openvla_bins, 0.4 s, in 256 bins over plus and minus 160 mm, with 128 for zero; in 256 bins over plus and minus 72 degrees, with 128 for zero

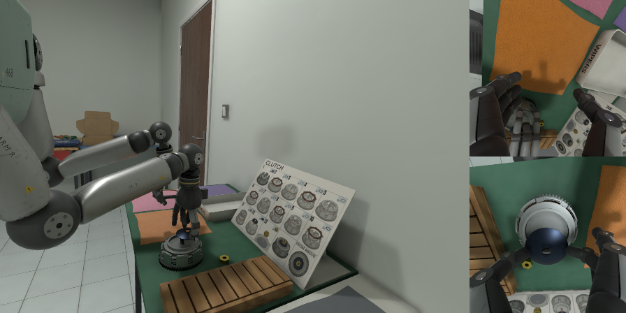R -143 230 731, -7 98 18, -47 -19 86, 56, tips 0 -38 134, 23 77 145, 0 35 134, -23 77 145. L -227 139 888, 12 95 28, 72 -28 64, 86, tips 0 52 145, 23 -50 146, 0 -51 146, -23 -51 147. Base. Camera 458, 7 -98 -19

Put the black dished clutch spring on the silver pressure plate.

118 134 124 128 128 128 84 128 128 128 128 128 128 128 128 128 128 128 128 128 128 128 128 128 128 174 128 128 128 128 128 128 128 128 128 128 128 128 128 128 128
